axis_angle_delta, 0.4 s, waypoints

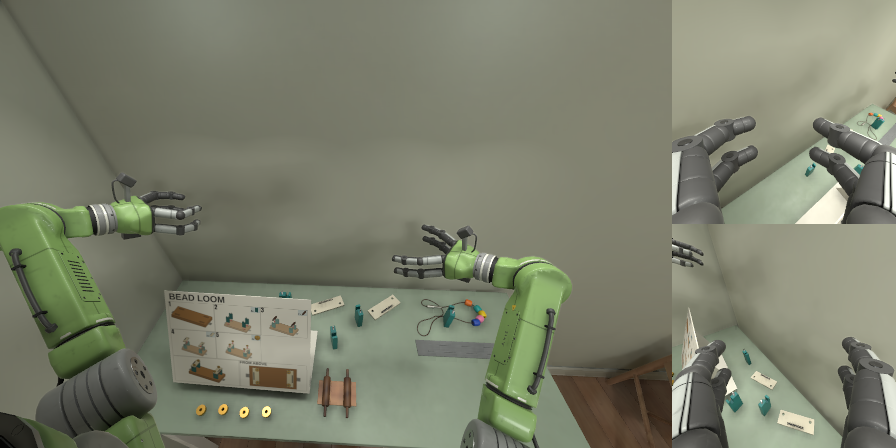R 568 -181 382, 61 73 -31, 77 -64 0, 126, tips 19 -73 147, 18 73 147, -18 73 147, -18 -73 147. L 598 378 470, 74 -54 -41, -59 -81 0, 60, tips 19 38 139, 18 -38 139, -18 -38 139, -18 38 139. Base. Camera 118 3 849, 76 2 -65, 3 -100 0

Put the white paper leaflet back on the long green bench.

right position: -1.0 6.5 -1.1; rotation: -0.25 0.63 0.73 8.9; gripper: 9.9; thumb: 0.0 1.6 0.0; index: 0.0 -1.9 0.0; middle: 0.0 -1.8 0.0; ring: 0.0 1.9 0.0
left position: 0.0 0.0 0.0; gripper: 5.2; thumb: 0.0 -0.3 -0.5; index: 0.0 0.5 -0.7; middle: 0.0 0.4 -0.6; ring: 0.0 -0.4 -0.6
base: 0.0 0.0 0.0
